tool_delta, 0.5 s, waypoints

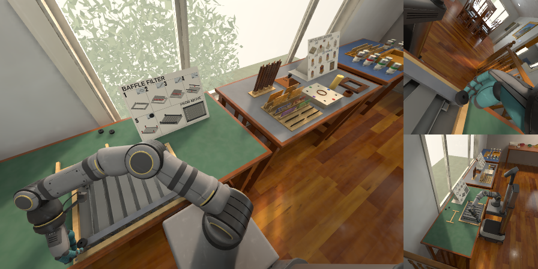R -392 595 42, -1 100 0, 32 0 -95, 0, tips 4 43 99, 20 51 105, 5 52 106. Base. Camera 650, 0 76 65, 100 0 0

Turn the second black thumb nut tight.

R504494504501501501556t516458504i500515500m500514499 B500500500
